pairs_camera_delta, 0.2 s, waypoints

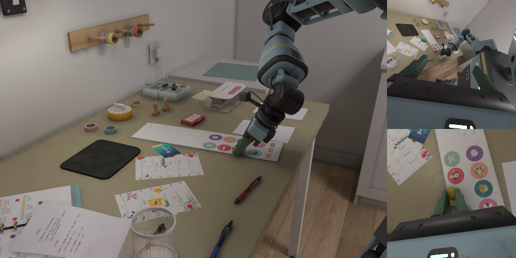R 129 57 1077, -51 65 57, 36 -44 82, 19. L 203 -243 394, -8 4 100, 87 -49 9, 110. Camera 527, 0 -91 -42

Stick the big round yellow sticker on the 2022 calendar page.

R: position x=+0 y=-3 z=+0 rotation rx=-0.2 ry=+0.2 rz=-0.2 grip=-1 | L: position x=+0 y=+0 z=+0
